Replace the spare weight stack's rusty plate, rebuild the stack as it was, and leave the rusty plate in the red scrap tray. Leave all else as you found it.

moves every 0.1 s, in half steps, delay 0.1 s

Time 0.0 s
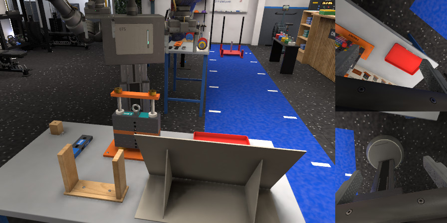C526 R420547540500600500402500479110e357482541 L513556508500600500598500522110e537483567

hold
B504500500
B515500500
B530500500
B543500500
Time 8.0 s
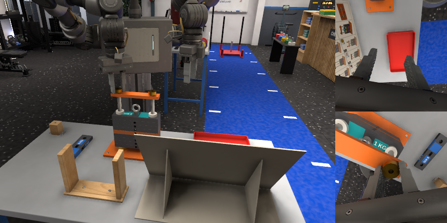C526 R453583460500600500415500447028e395497477 L520571461500600500543500590050e548487518

R500500500500402500500e505482513
R500500500500374500500
R500500502500372500500
R500500502500372500500e506480515
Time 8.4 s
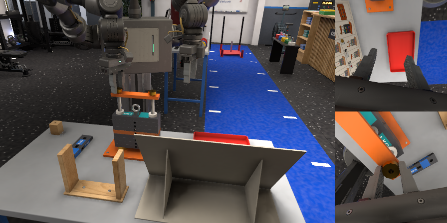C526 R453583460500600500465500406028e396494479 L520571461500600500543500590050e548487518

R502500502500372500500
R502500502500374500500
R502500502500374500500e510480515
R502500502500372500500
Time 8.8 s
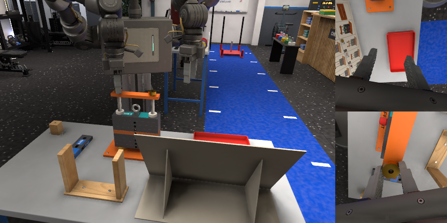C526 R453583460500600500550500413028e398490482 L520571461500600500543500590050e548487518

R500500504500372500500
R500500504500370500500e510480517
R500500504500372500500e505490509
R500500504500372500500
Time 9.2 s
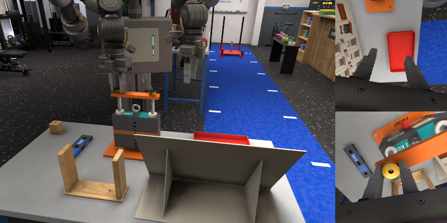C526 R453583459500600500599500484028e400487485 L520571461500600500543500590050e548487518

R500500504500372500500e498504498
R500500504500370500500
R498500504500370500500e498502498
R498500504500372500500
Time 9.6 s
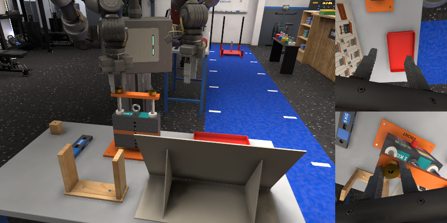C526 R454583459500600500575500566028e400486485 L520571461500600500543500590050e548487518

R498500504500372500500e498500500
R498500504500370500500e496504498
R498500504500372500500
R498500502500372500500e498502498
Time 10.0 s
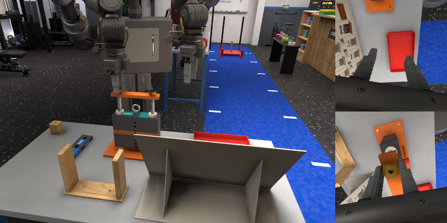C526 R454583460500600500496500600028e400486485 L520571461500600500543500590050e548487518

R498500502500372500500
R498500502500372500500e496502498
R498500502500372500500
R498500502500374500500
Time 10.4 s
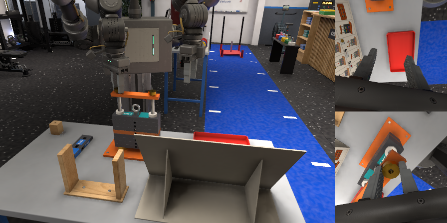C526 R453583460500600500420500560028e400486485 L520571461500600500543500590050e548487518

R498500502500380500500
R498500500500422500500
R498500500500466500500
hold
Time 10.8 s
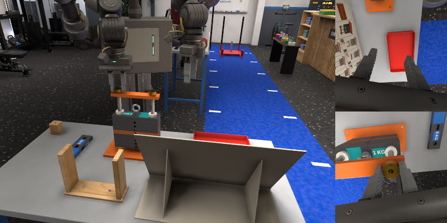C526 R453583460500600500400500497028e401484487 L520571461500600500543500590050e548487518

hold
R500500500500550500510
R500500500500600500509
R498500500500628500500
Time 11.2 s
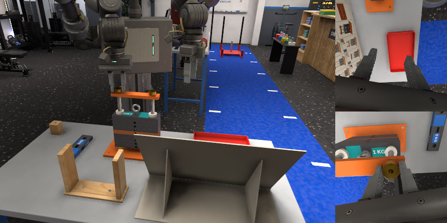C526 R453582460500600500401500516035e400486486 L520571461500600500543500590050e548487518

R498500500500632500500
R500500500500632500500
R502500502500630500500
R502500502500628500500e493516487
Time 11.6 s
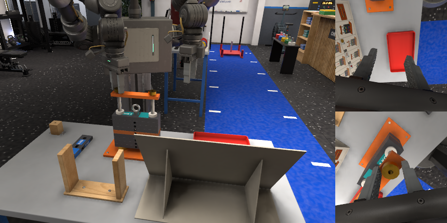C526 R453583460500600500452500588037e397490482 L520571461500600500543500590050e548487518

R500500500500628500500
R500500500500628500500
R500500500500630500500
R500500500500630500500
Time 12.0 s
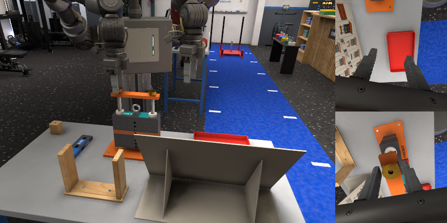C526 R453583460500600500539500592037e396494479 L520571461500600500543500590050e548487518

R500500500500630500500e497516490
R500500500500630500500
R500500500500630500500e499510492
R500500500500630500500e500500498
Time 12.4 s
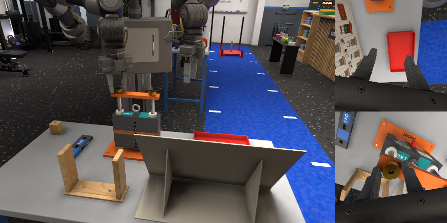C526 R453583460500600500596500527037e395497477 L520571461500600500543500590050e548487518

R500500500500628500500
R500500502500630500500e502498502
R500498502500630500500e502496504
R500498502500630500500
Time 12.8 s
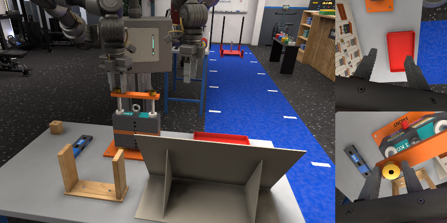C526 R453583460500600500581500441037e395497477 L520571461500600500543500590050e548487518

R500500500500628500500e500498502
R500500500502628500500
R500500500500628500500e502494502
R500500500500630500500e500496502
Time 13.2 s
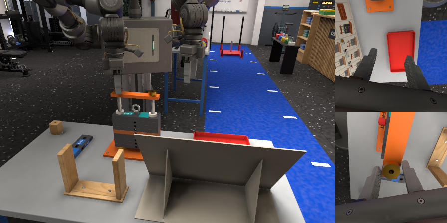C526 R453582460500600500505500400037e395497477 L520571461500600500543500590050e548487518

R500500500500614500483
R500498502500530500500
R500500500500438500500e501488508 L500498500
R500500500500384500500
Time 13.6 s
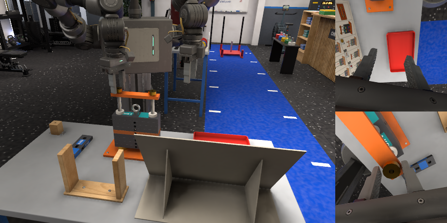C526 R453582460500600500458500409029e395496477 L520571461500600500543500590050e548487518

R500500500500370500500
R500500502500370500500e504480515
R500500502500368500500
R500500502500368500500
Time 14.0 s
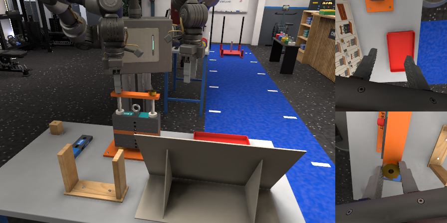C526 R453582460500600500533500406029e396494479 L520571461500600500543500590050e548487518

R500500502500368500500e510478515
R500500502500370500500
R500500502500368500500
R500500502500370500500e512480519
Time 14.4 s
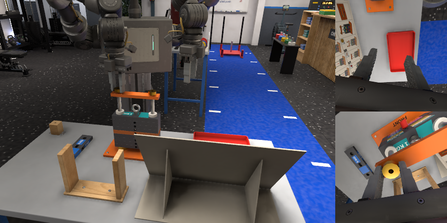C526 R453582459500600500598500478029e398489483 L520571461500600500543500590050e548486518

R500500502500370500500
R500500502500370500500e505494507
R500500502500370500500
R498500502500370500500e498502498
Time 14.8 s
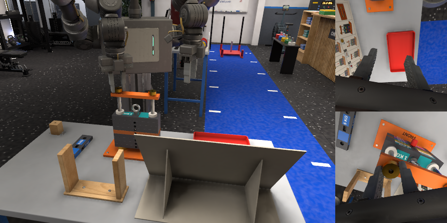C526 R453582460500600500584500554029e400486485 L520571461500600500543500590050e548487518

R498500502500372500500
R498500502500372500500e498502498
R498500502500370500500
R498500502500370500500e496504496
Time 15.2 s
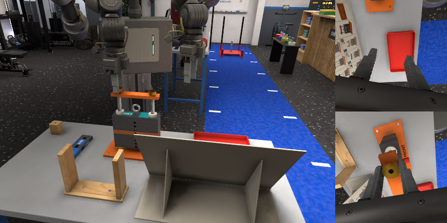C526 R454582460500600500498500600029e400486486 L520571461500600500543500590050e548487518

R498500502500370500500
R498500500500372500500e498502498
R498500500500370500500e498502500
R498500500500368500500
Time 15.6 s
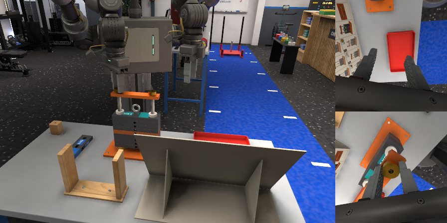C526 R453582460500600500421500561029e400486485 L520571461500600500543500590050e548487518

R498500500500378500500
R498500500500422500500
R500500500500466500500
hold
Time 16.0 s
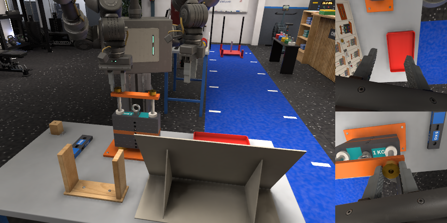C526 R453582460500600500400500497029e401485487 L520571461500600500543500590050e548487518

hold
hold
R500500500500550500510
R500500500500600500508
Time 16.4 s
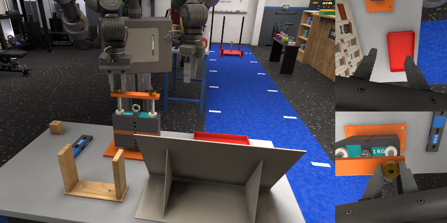C526 R453582460500600500400500498029e400485487 L520571461500600500543500590050e548487518

R500500500500630500500
R498500500500630500500
R498500500500630500500e490516485
R500500500500630500500
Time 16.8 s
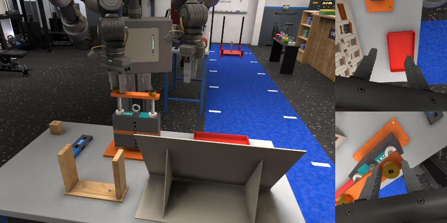C526 R453582460500600500433500574037e398489483 L520571461500600500543500590050e548487518

R502500502498630500500
R500500502500632500500
R500500500500632500500
R500500500500630500500e497516488
